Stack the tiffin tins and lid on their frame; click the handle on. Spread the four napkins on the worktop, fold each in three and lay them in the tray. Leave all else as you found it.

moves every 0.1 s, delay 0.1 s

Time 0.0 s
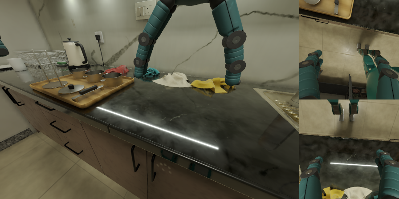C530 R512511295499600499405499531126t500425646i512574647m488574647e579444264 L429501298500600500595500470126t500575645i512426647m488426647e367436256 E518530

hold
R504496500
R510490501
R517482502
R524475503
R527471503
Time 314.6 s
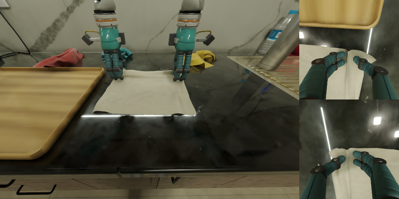C542 R527544332500600498499498400017t500482645i512517647m488517647e581475283 L471545336500600498501502600018t500518645i512483646m488483647e420470284 E500542

R500503496t500504500i500495500m500495500 L500503497t500496501i500504501m500505500
R500503497t500504501i500495500m500495500 L500503497t500496500i500504500m500505500
R500503497t500504501i500495500m500495500 L499503496t500495500i500505500m500505500
R500503497t500504500i500495500m500495500 L499503497t500495500i500505500m500506500
R500503496t500504500i500495500m500495500 L500503497i500505500m500506500
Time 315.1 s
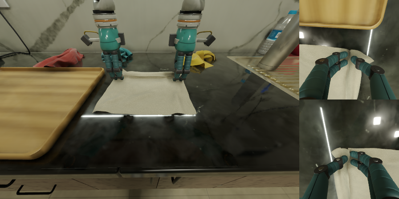C542 R527544331500600498499498400005t500488645i512510647m488510647e582475283 L471545335500600499501501600006t500513645i512489647m488490647e419469284 E500542

R500503496t500504500i500495500m500495500 L500504497t500495500i500505500m500506500
R500503497t500504500i500495500m500495500 L499504497t500494500i500506500m500507500
R500504497t500499500i500494500m500494500 L499504496t500499500i500506500m500506499
R501504497t500506498i500495498m500495498 L499504497i500507499
Rt500515493i500489494m500489494 L499504498t500489495i500508496m500509495
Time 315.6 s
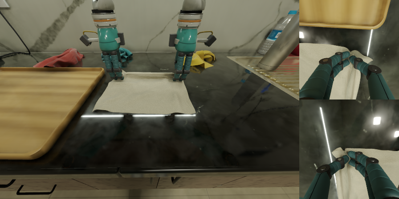C542 R527544330500600499499499400000t500491646i512505648m488504648e583475282 L471544333501600499501501600000t500510647i512494648m488495648e418469284 E500542

Rt500523488i500485491m500485491 Lt500480491i500513493m500515493
R500503499t500523488i500484491m500483491 L499503500t500474486i500517490m500519489
R500502499t500521488 Lt500475487m500519490
hold
hold
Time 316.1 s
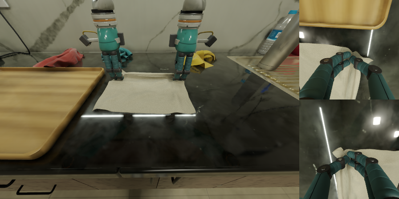C542 R527544329500600498499498400000t500493645i512503646m488503646e584475282 L471544333501600499501501600000t500509646i512496647m488496648e418469284 E500542

hold
R500497499500500499500 L499498499
R500492499 L499492498
R500484499 L500484498501499501500
R500479497501499500500 L500479496
R500474496 L500474495
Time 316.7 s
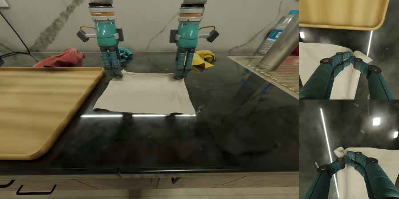C542 R527540329501600498499498400000t500493645i512503646m488502646e584473282 L471541332500600499500501600000t500508646i512496647m488497647e417467283 E500542

R500471495 L499471493500500500500
R499469493 L499469491
R499468492 L499469490
R500469492 L499469490
R500469492 L499469490
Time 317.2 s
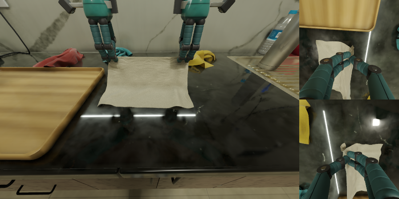C542 R527523326501600500500500400000t500493645i512503646m488503646e587465282 L471524328500600500500500600000t500508646i512496647m488497647e413458282 E500542

R500469492e504481498 L499469491
R500468491 L499469490
R500468491 L499469490
R500470492 L500470490
R500473493 L499473492
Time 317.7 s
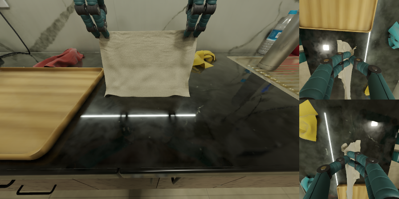C542 R527505321501600500500500400000t500493645i512503646m488503646e589455281 L471506323500600500500500600000t500508646i512496647m488497647e409449280 E500542

R500478494 L499478493
R500484496 L499484495
R500489497 L500489497
R500494499 L500495499
hold
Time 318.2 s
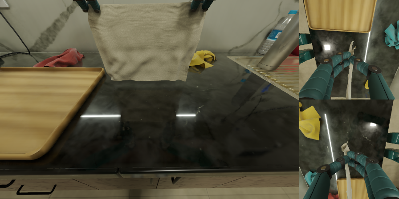C542 R527494318501600500500500400000t500493645i512503646m488503646e589450281 L470495319500600499500501600000t500508646i512496647m488497647e408443278 E500542

hold
hold
hold
hold
hold
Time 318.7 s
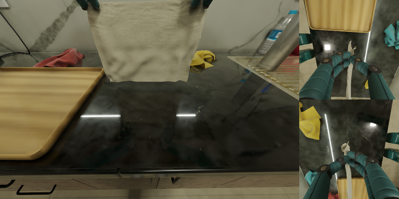C542 R527494318501600499500499400000t500493645i512503646m488503646e589449281 L470495319500600499500501600000t500508646i512496647m488497647e408443278 E500542

hold
hold
hold
hold
hold
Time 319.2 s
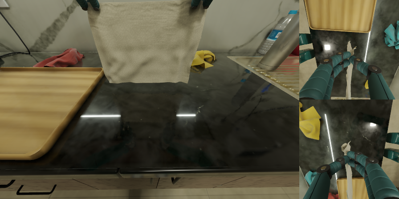C542 R527494318501600499500499400000t500493645i512503646m488503646e589449281 L470495319500600499500501600000t500508646i512496647m488497647e408443278 E500542

hold
hold
hold
hold
hold
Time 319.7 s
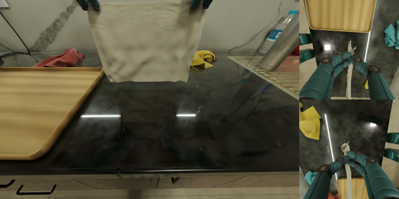C542 R527494318501600499500499400000t500493645i512503646m488503646e589449281 L470495319500600499500501600000t500508646i512496647m488497647e408443278 E500542

hold
hold
hold
hold
hold
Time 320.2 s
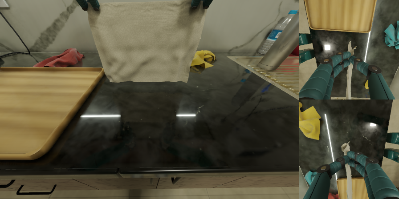C542 R527494318501600499500499400000t500493645i512503646m488503646e589449281 L470495319500600499500501600000t500508646i512496647m488497647e408443278 E500542

hold
B500502500
B500505500
B500508500
B500512500
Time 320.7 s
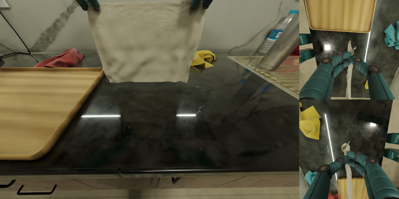C542 R527494318501600499500499400000t500493645i512503646m488503646e588449281 L470495319500600499500501600000t500508646i512496647m488497647e408443278 E500542

B500515500
B500518500
B500521501
B500524501
B501526500
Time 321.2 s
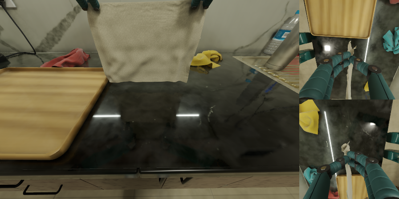C542 R524496318501600499501499400000t500493645i512503646m488503646e585452281 L467497319500600499499501600000t500508646i512496647m488497647e404445277 E500542

B501528500
B500531500
B500533500
B500534500
B500536501
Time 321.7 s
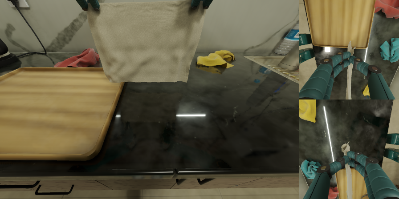C542 R526499318501600499501499400000t500493645i512503646m488503646e588454281 L469500318500600499498501600000t500508646i512496647m488497647e407448277 E500542

L500500500 B500537501
B501537500
B501538500
B500538501
B500538501
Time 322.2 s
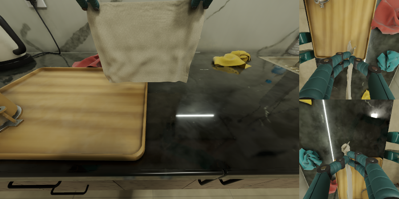C542 R524496320501600499500499400000t500493645i512503646m488503646e587451282 L468497321500600499499501600000t500508646i512496647m488497647e406445280 E500542

B500538500
B500537500
B500536500
B501535501
B501533501
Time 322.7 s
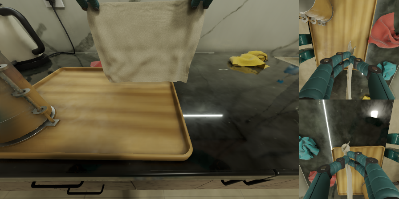C543 R522500319501600499501499400000t500493645i512503646m488503646e584456283 L465501320500600499499501600000t500508646i512496647m488497647e403450279 E500542

B500531500
B500529500
B500527500
B500524500
B500521500
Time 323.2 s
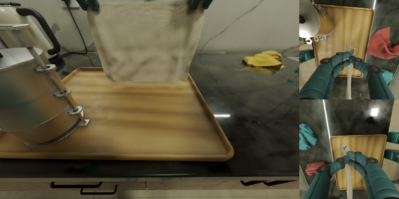C542 R524496321501600499501499400000t500493645i512503646m488503646e587451284 L468497322500600499499501600000t500508646i512496647m488497647e406445280 E500542

B500518501
B500516501
B500513500
B501509500
B501505500
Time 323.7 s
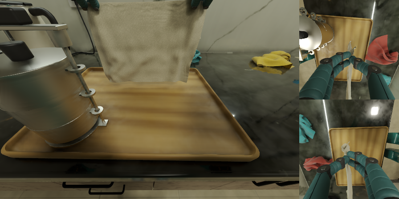C543 R525493323501600499500499400000t500493645i512503646m488503646e587449286 L468494324500600499499501600000t500508646i512496647m488497647e407442283 E500542

hold
hold
hold
hold
hold
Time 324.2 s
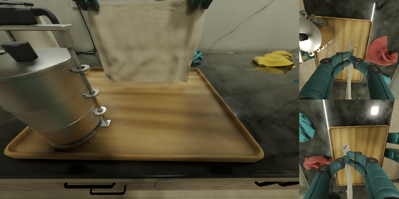C542 R525495321501600499501499400000t500493645i512503646m488503646e587451284 L468496322500600499499501600000t500508646i512496647m488497647e406444281 E500542

hold
hold
hold
R497500499 L497500499
R493500497 L493500497
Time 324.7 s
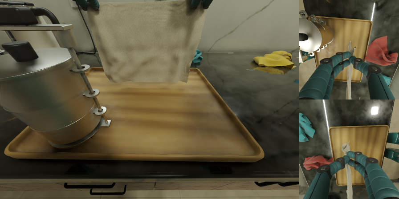C542 R525495321501600499501499400000t500493645i512503646m488503646e587451284 L468496322500600499499501600000t500508646i512496647m488497647e406444281 E500542

R489500495 L489500495
R487501494 L486501494
R483502492 L483502493
R480502491 L481502492500501500500
R479502491501501501500 L479502491501501500500
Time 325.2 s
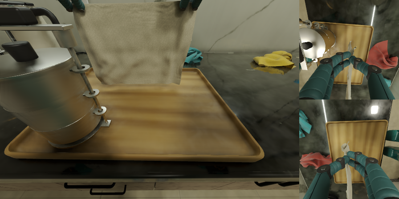C542 R519496318501600499501499400000t500493645i512503646m488503646e583451285 L462497319500600499499501600000t500508646i512496647m488497647e400445277 E500542

R479502491 L478502491
R479502491 L479502491
R481502493 L481502493
R486504500 L485504501
R492506508 L491506509500501500500
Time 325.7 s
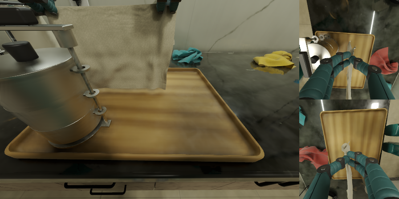C542 R506497313500600500500500400000t500493645i512503646m488503646e576452287 L450498315500600500500500600000t500508646i512496647m488497647e390445270 E500542

R497508516 L496508516
R499509520 L499509520
R500510521 L501509521
R501510520 L501510520
R500512518 L500512519
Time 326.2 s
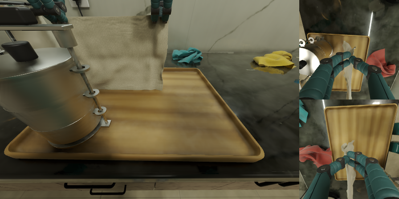C542 R505502323500600500500500400000t500493645i512503646m488502646e571454289 L448503324500600500501500600000t500508646i512496647m488497647e392448273 E500542

R500515517 L500514518
R500516517 L500516517
R501516517 L501516516
R501516516 L501516516
R500516516e491504501 L500516517
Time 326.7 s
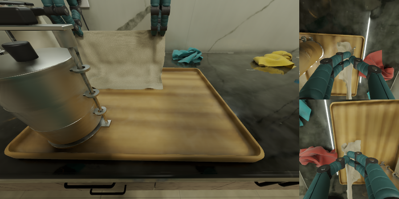C542 R505510332500600500500500400000t500493645i512503646m488502646e566458289 L448511333500600500501500600000t500508646i512496647m488497647e398453277 E500542

R500516516 L500516517
R500515516 L500516516
R500514514 L500514514
R500511511 L501511512
R500508509 L500508509
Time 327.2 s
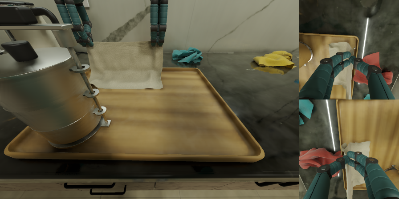C542 R505518340500600500500500400000t500493645i512503646m488502646e560462290 L448519342500600500501500600000t500508646i512496647m488497647e404457281 E500542

R500506506 L500506506
R500503503 L500503503
hold
hold
hold
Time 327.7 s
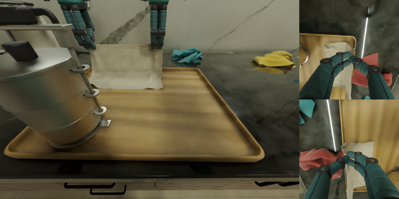C542 R505520343500600500500500400000t500493645i512503646m488502646e558463290 L448521344500600500501500600000t500508646i512496647m488497647e406459282 E500542

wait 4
R500501497 L500500498
R500501495 L500501495
R501502492 L500503491
R501504489500501500500 L500505489501500499500
R500506486501501500500 L500507487
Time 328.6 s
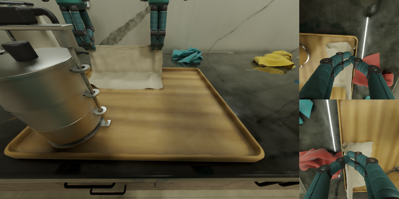C542 R505521341500600500500500400000t500493645i512503646m488502646e560463290 L448522342500600500501500600000t500508646i512496647m488497647e404459281 E500542

R500508485502500500500 L500509485501499500500
R500510485502500500500 L500510485502499500500
R500511485 L500511485502500500500
R500511486501500500500 L499511486
R500512486502500500500 L499511487501500500500
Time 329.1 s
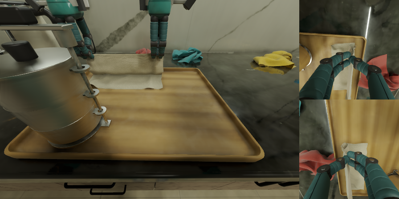C542 R505525333500600503499503400000t500493645i512503646m488502646e567466289 L448527334500600504500496600000t500508646i512496647m488497647e397461278 E500542

R500512486 L500512487501500500500
R500512487501500500500e507503498 L500512487501500500500e492500494
R500513487501500500500 L500512488502500500500
R500513488501500500500 L500512488
R500514489501500500500 L500515489
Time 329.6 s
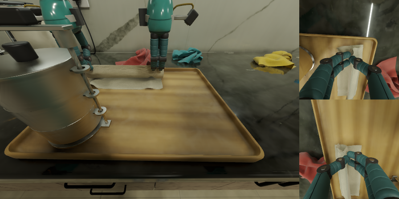C542 R505532325500600506499506400000t500493645i512503646m488503646e572469288 L448533327500600507500493600000t500508646i512496647m488497647e393462275 E500542

R500514490501500500500 L500514490501500500500
R500513492501500500500 L500512492
R500511493 L500511493
R500508495 L500508496
R500506496501500500500 L500506497
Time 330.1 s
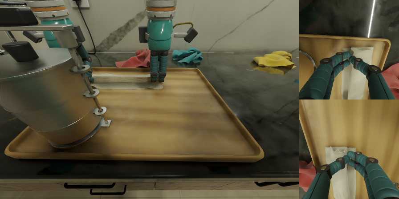C542 R505540320500600508499508400000t500493645i512503646m488503646e574473287 L448541322500600508501492600000t500508646i512496647m488497647e390465273 E500542

L500503498501500500500
R500501500
hold
hold
hold
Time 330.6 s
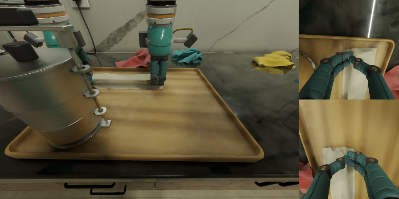C542 R505541319500600509499509400000t500493645i512503646m488503646e574474287 L448542321500600509501491600000t500508646i512496647m488497647e390466273 E500542

hold
R500501498 L500501499
R500502497 L500503498
R500503497 L500503497
R500503498500499500500 L500502497
L500502498499500500500
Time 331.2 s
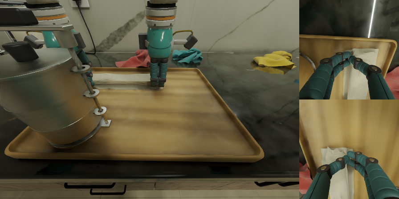C542 R505542318500600509499509400000t500493645i512503646m488502646e574475287 L448543320500600509501491600000t500508646i512496647m488497647e390466272 E500542

hold
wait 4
R500501499
hold
hold
hold
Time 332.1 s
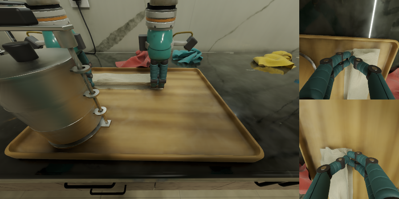C542 R505543317500600509500509400000t500493645i512503646m488502646e574475287 L448544320500600508501492600000t500508646i512496647m488497647e390467272 E500542

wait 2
R500500499t500518490i500487493m500487493 L500500499t500480489i500514492m500516491
Rt500506496i500498497m500498497 L500500498t500492494i500503496m500504495
R501501498t500493500i500510500m500511500 L499500497t500506498i500491499m500490498
R500501497t500488500i500514500m500515500 L499500497501500500500t500511500i500487500m500486500
R500500497t500486502i500515501m500516501 L500500498t500513501i500486501m500484501
R500499498499501500500t500492501i500509501m500509501 L500500498t500508501i500491501m500491501
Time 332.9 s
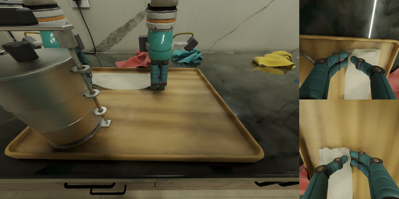C542 R505543316500600509500509400010t500486645i512513646m488513646e575475287 L448543319500600509501491600010t500515645i512487646m488487646e389466272 E500542

R500500498i500503500m500503500 L500500498t500503500i500497500
R500500498500500500500 L500500498
L500500498t500499500
Lm500501500
hold
